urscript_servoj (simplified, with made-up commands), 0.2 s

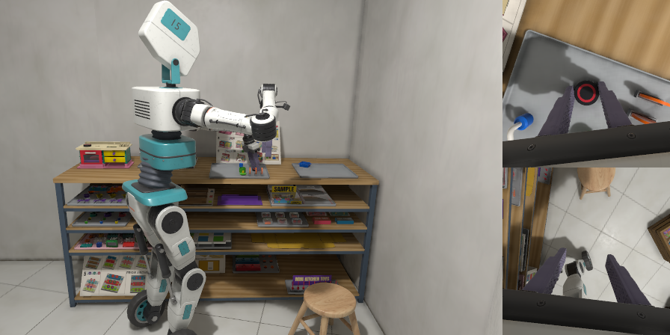R joints 72 72 -51 123 -83 111 -101, 352 -328 240, 0 0 -100, -48 -88 0, 70. L joints 67 12 -69 50 -125 71 29, 668 128 21, 29 -3 -96, -11 -99 0, 42. Torso joints 388. Base. Camera -630 -1461 565, 60 76 -26, 79 -62 2
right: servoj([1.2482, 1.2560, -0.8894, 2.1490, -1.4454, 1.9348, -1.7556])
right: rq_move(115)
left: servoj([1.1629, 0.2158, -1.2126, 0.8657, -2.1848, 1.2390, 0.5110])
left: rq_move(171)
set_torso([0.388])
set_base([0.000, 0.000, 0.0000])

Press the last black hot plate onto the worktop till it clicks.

left: servoj([1.1631, 0.2154, -1.2125, 0.8647, -2.1843, 1.2385, 0.5106])
left: rq_move(190)
set_base([0.000, 0.000, -0.0001])
